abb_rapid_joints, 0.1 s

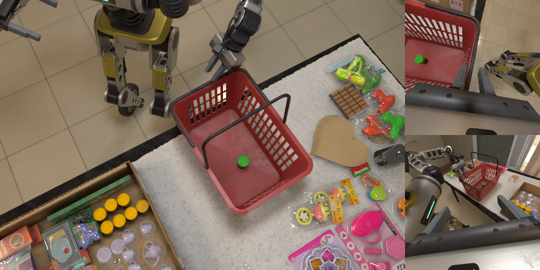R joints 67 30 -13 127 -66 89 -3, 279 -55 506, -4 89 -45, 99 10 11, 110. L joints 85 143 -77 138 -56 72 -51, 190 386 290, 39 -36 -85, -68 -73 0, 27. Torso joints 431. Camera 731 509 1241, -33 -9 -94, -28 96 0
T_ROB_R: MoveAbsJ [67.3,29.8,-13.1,126.8,-66.4,89.1,-2.7], vmax, fine, tool0;
T_ROB_R: g_MoveTo 110.0;
T_ROB_L: MoveAbsJ [84.5,143.4,-77.4,137.5,-55.8,71.8,-51.3], vmax, fine, tool0;
T_ROB_L: g_MoveTo 27.2;
Set_torso [430.7];

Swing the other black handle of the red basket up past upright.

T_ROB_L: MoveAbsJ [84.2,142.9,-83.4,138.9,-60.0,67.1,-52.0], vmax, fine, tool0;
T_ROB_L: g_MoveTo 23.6;
